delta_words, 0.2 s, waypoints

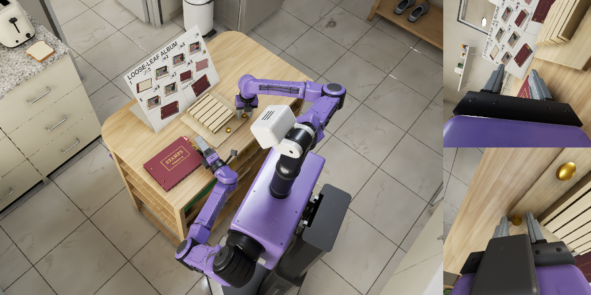R 153 1426 996, 0 100 0, -99 0 -14, 40. L -44 1377 816, -55 -4 83, 16 97 15, 52. Base. Camera 1453, 3 87 50, 100 -3 0

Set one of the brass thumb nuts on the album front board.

R left 1 away 1 tipaway 0 close 40 L left 3 up 26 away 8 tipaway 0 close 1 B500500500
